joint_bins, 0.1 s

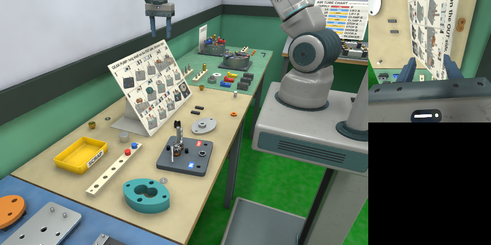R joints 27 39 24 73 -16 71 -99, 645 -136 315, 0 0 -100, 99 10 0, 56. Torso joints 614. Base. Camera 113 831 550, 35 -78 -52, -92 -40 0

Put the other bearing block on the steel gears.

125 123 127 136 130 125 140 130 128 128 128 128
